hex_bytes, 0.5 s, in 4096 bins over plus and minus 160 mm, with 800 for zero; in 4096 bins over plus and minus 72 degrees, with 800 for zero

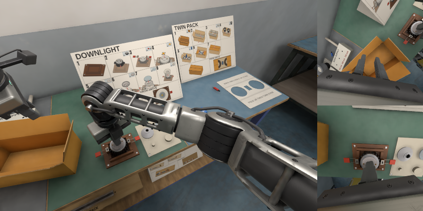R -144 444 257, 0 100 0, 74 0 67, 0. L -349 291 263, -11 95 28, 66 28 -70, 26. Base. Head 6 46. Camera 1305, 0 72 70, 100 0 0

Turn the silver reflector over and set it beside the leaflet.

7AB9AF73284E8866EC572800800800800800800C32800800800800800
